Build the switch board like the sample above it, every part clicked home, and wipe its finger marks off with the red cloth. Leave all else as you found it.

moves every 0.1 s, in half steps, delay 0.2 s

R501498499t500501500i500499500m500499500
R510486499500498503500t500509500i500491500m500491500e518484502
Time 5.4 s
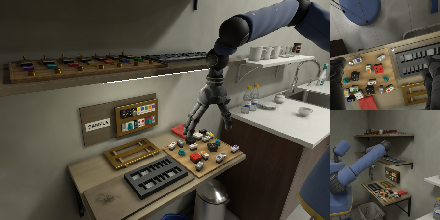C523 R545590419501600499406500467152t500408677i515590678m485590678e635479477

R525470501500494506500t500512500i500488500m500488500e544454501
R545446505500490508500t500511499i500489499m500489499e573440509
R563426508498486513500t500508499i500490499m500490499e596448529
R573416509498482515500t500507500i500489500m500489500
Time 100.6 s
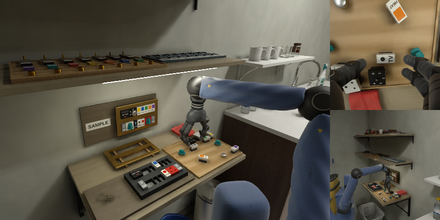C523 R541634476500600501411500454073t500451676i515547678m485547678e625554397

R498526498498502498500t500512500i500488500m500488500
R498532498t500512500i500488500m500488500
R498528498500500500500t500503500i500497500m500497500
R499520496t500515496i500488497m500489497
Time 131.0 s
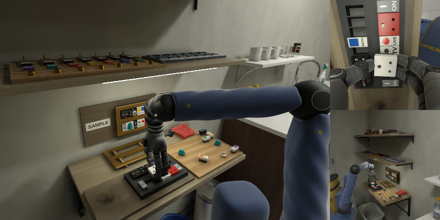C523 R491632408501600501555501416039t500470676i515531678m485531678e606547386

R490500486
hold
hold
hold
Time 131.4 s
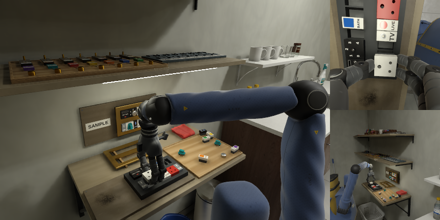C523 R488632404501600500560500420039t500470676i515531678m485531678e604548388

R498506500
R498512500
R498514500500502500500
R498512498
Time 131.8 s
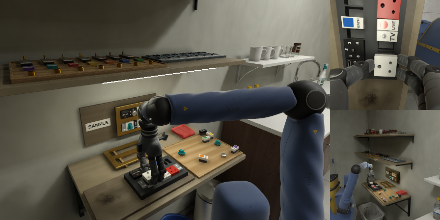C523 R488634404501600500560500420039t500470676i515531678m485531678e604549389

hold
hold
hold
R500500498
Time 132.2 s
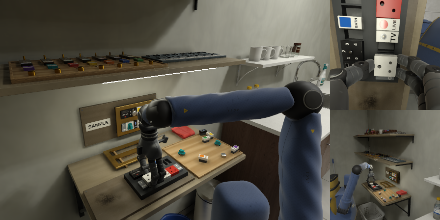C523 R488636404501600500559500420039t500470676i515531678m485531678e604549391

R500502498
R498504498500498500500
R498506498
R498506498
R498504498
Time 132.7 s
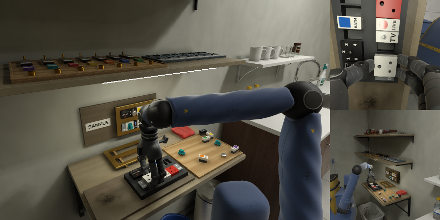C523 R488637404500600500560500420039t500470676i515531678m485531678e604550392

R498504498
hold
R498500498
hold
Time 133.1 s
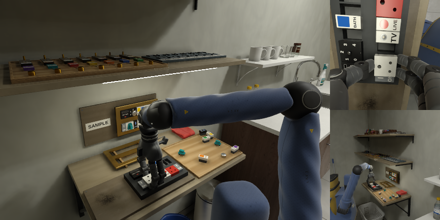C523 R488638404500600500560500420039t500470676i515531678m485531678e604550393

hold
Rt500508498i500493499m500493499
Rt500499500i500499500m500499500
Rt500498500i500501500m500501500
R498496498t500498500i500503500m500503500
R498480498t500497500i500504500m500504500
R499464496498500500500
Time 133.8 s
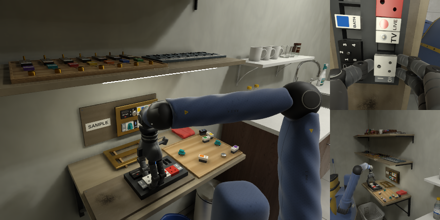C523 R488638404500600500560500420043t500467676i515533678m485533678e604550393

R501460492496500497500t500497500
R505466491495500495500t500498500i500501500
R515480478493500495500t500498500i500501500
R523494467493500495500
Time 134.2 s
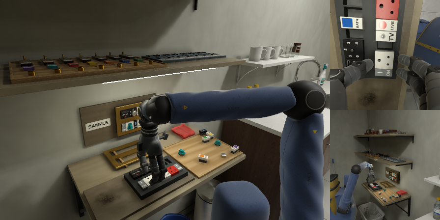C523 R489631403502600497560497420049t500464676i515536678m485536678e604548387

R525502467495500495500m500501500
R516504474
R506508483
R501508492
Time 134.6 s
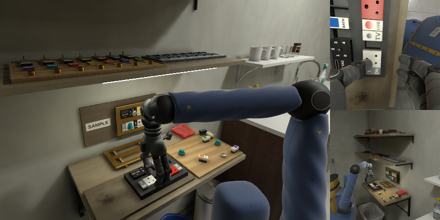C523 R494630397504600494560492420051t500463676i515536678m485536678e607548387

R498510498
R498510498
R498512498
R499514496
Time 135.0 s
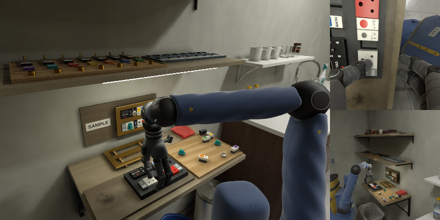C523 R494633397505600493560492420051t500463676i515536678m485537678e607549390

R499516496
R500514498
R501518496t500499501
R501524496498498498500
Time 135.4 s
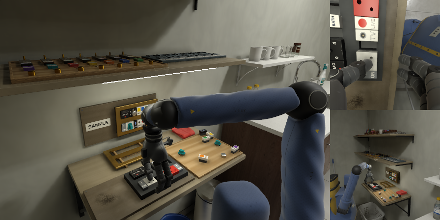C523 R494635396504600494560493420051t500463675i515536678m485537678e608550392

R501530496
R501534496t500498502
Rt500498503
R501532496t500497504
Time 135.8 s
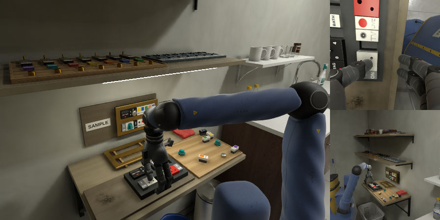C523 R494636397502600497560496420050t500463674i515536678m485537678e609550393

hold
Rt500496504
R501530496t500491504i500505500m500505500
R500514498495500495500t500482504i500511500m500511500
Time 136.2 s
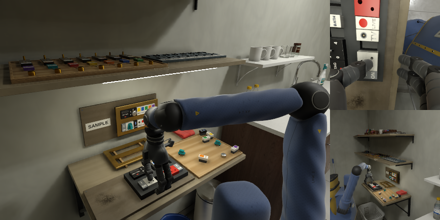C523 R494636397501600498560498420050t500464675i515536678m485537678e610550393

R498496500500500500500t500480503m500510500e503498490
R500488502500500500500t500478502
R503486506498502500500t500490499
R511488520498508500500t500503498
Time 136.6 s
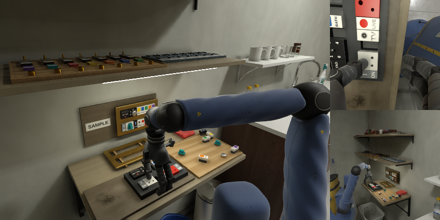C523 R494635397500600500560500420078t500446679i515546678m485546678e611550391

R523494537498514498500t500508498
R534498559500524498500
R546500581500532500500
R554500594500534500500
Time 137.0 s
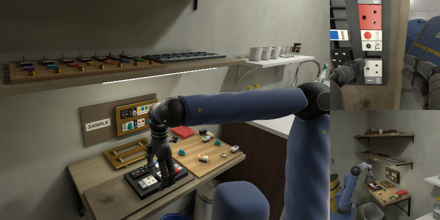C523 R499633405500600499552499414074t500450677i515547678m485547678e615550392

R557500601500536498500e533506509
R557498601502538498500e528506504
R557498599502538498500e524504501
R557500601502538498500e518496484
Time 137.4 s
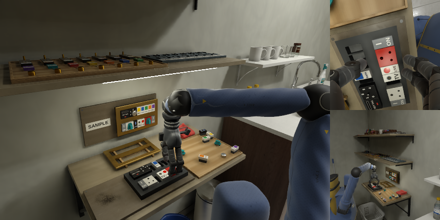C523 R511633426499600498527499404073t500451676i515547678m485547678e622552395

R557498601502538498500e512496485
R557498599504538499500e508504503
R557498601504538499500e506508515
R557498601502538498500e497502510
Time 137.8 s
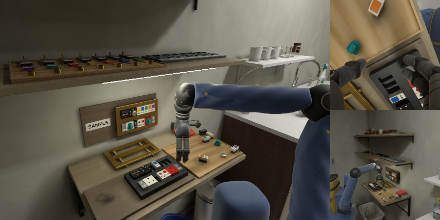C523 R524633448499600498499498400073t500451676i515547678m485547678e626553395

R557498601502538498500e486496496
R557498601504538499500e483500504
R557496599504536499500e485506520
R559498603502538498500e484512532
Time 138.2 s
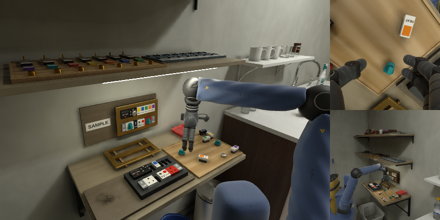C523 R536634470499600499471498404073t500451676i515547678m485547678e624553396

R557498603502538498500e479514537
R555500600502538498500e469512532
R555498598502538498500e459506521
R552496592504534499500
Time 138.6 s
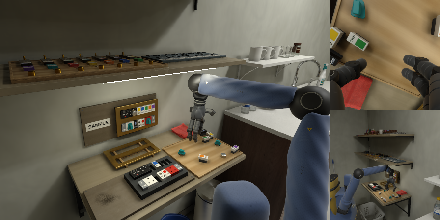C523 R549634493499600499446498416073t500451676i515547678m485547678e620556403

R547496583505530497500
R537496568502526498500
R528498550502520498500
R519498535502512498500e489518533
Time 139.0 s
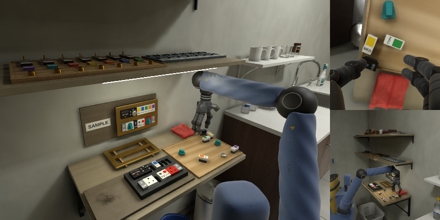C523 R559634511499600499428499431073t500451676i515547678m485547678e612558409

R511498522502508498500e496518530
R505500511
hold
hold
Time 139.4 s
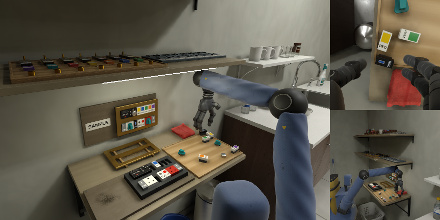C523 R563634517499600500423499436073t500451676i515547678m485547678e611561413

hold
hold
hold
R499510496t500505500i500495500m500495500
R499524496500498498500e511506508
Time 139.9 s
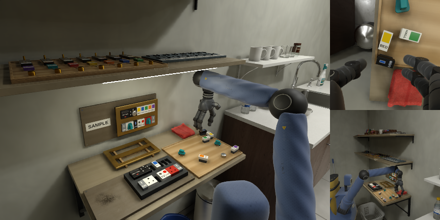C523 R563634517500600500424500436073t500451676i515547678m485547678e611561413

R498530498500496498500t500505500e510502503
R496526497t500505500i500496500m500496500e513504506
R499516496t500501500i500499500m500499500
R501510496
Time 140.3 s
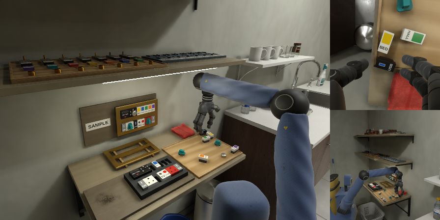C523 R562640516501600500425501434064t500456676i515542678m485543678e614561414

hold
hold
hold
R498498498
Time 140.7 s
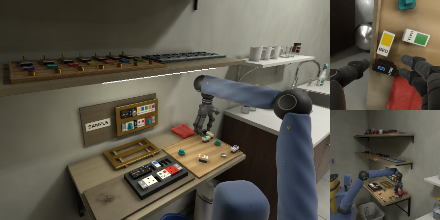C523 R563642516500600500425501434062t500457676i515542678m485542678e616562414

Rt500511500m500489500
Rt500513500m500490501
Rm500490500
Rm500490500
Rt500502500
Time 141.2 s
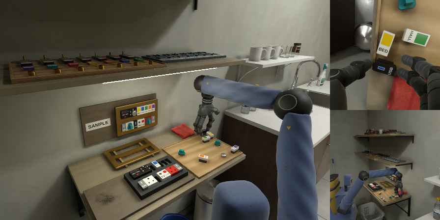C523 R563642516500600500425501434048t500466677i515542678m485533679e616562414

Rt500503500m500489499
Rt500505500m500488498
Rt500507499m500487497
Rt500510499m500485496
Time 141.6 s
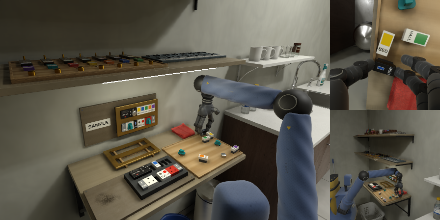C523 R563642516500600500425501434045t500467677i515542678m485528679e616562414

Rt500512498
Rt500513496
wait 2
R491488489498494502500
R485478478498488502500
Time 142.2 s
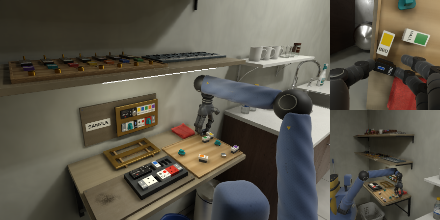C523 R563642516500600500425501434043t500470677i515542678m485529680e616562414

R473464458500480500500
R462458438500472500500
R450464421500464500500
R444476410500460500500
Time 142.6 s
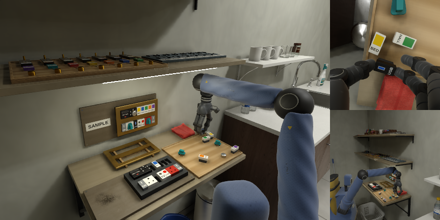C523 R558636508500600500435499424043t500470677i515542678m485529680e614558408

R440486403500456500500
R438492403500454502500e518480456
R436494403500454502500
R439494401498456500500
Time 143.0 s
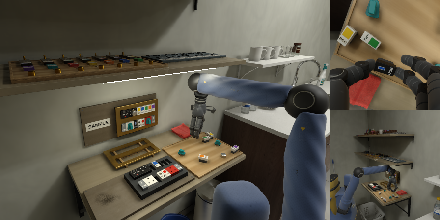C523 R545633489500600500462500407043t500470677i515542678m485529680e617552396

R438494403498456500500e520498489
R437494403498454502500e523502497
R438494403498454502500
R438492403500456502500
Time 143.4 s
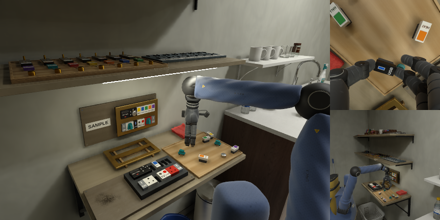C523 R532632468500600500495500400043t500470677i515542678m485529680e620550391

R437494401500456502500e507498495
R438496403498454502500e503504508
R438494405498454502500e495500503
R437494403498454502500
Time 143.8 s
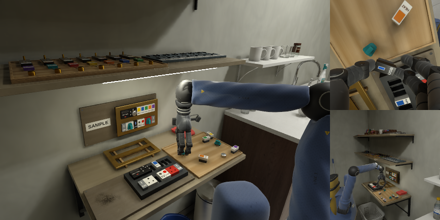C523 R520631447500600501528501404043t500470677i515542678m485529680e620549388

R437494401498456502500
R440496403498456500500e484504512
R445494416500460500500e483504518
R451496427498466502500e483502508
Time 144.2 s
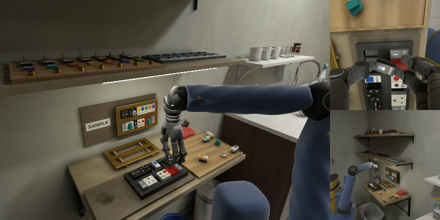C523 R507631426500600500558500419043t500470677i515542678m485529680e617548386

R460496438498472502500e486498500
R468498451498478502500
R476498467498484502500
R485500480498490500500e493508519
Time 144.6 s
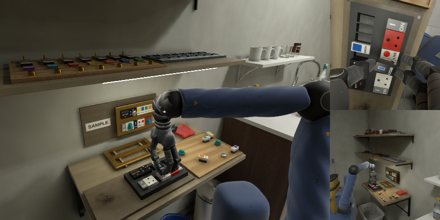C523 R498630413500600500574500433043t500470677i515542678m485529680e613547385

R491500489
R497500495
hold
hold
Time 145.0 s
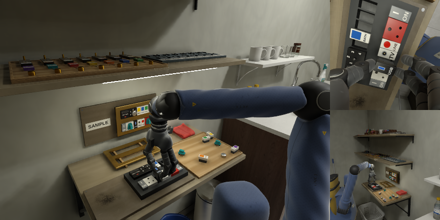C523 R497631411500600499577500436043t500470677i515542678m485529680e611548387

R496506499500498500500
R496514499500496500500
R496516499
R498512498
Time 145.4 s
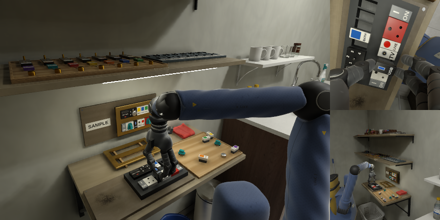C523 R496632411500600499578499438043t500470677i515542678m485529680e611549389

hold
R500502498
R498500498
hold
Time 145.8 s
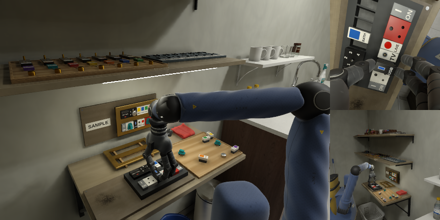C523 R496634411500600499578500438043t500470677i515542678m485529680e612549390

hold
R498500500500500502500
R498504500500498502500
R500506500
R498504498
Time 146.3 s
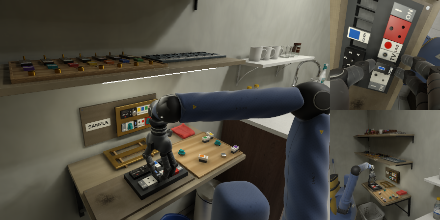C523 R496635411499600499578500438043t500470677i515542678m485529680e612550392

R498502498
R498502498
R498504498
hold
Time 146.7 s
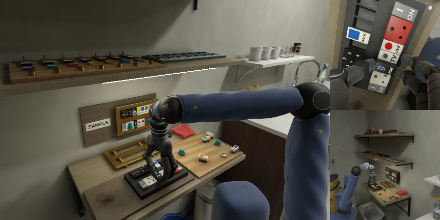C523 R496636411499600499579500439043t500470677i515542678m485529680e613550393

R498502498
R498500498
hold
hold
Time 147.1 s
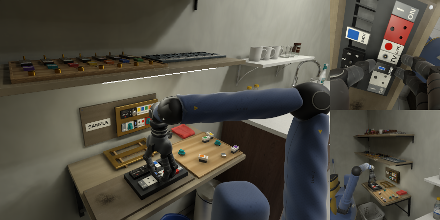C523 R496637411499600499579500439043t500470677i515542678m485530680e613551393

R498504498500502500500t500499500m500491497
R498510498500504500500m500487495
R498514498m500484494
R498518498t500503500m500481493
R496514499t500506499m500479494
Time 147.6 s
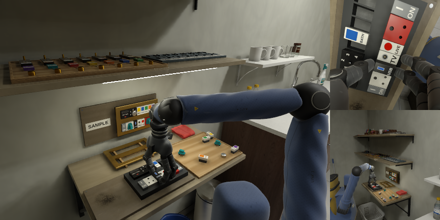C523 R497638410499600499578500437045t500467677i515542678m485527678e613551395

Rt500510498m500480495
hold
hold
R496504501504500501500t500501500m500499501
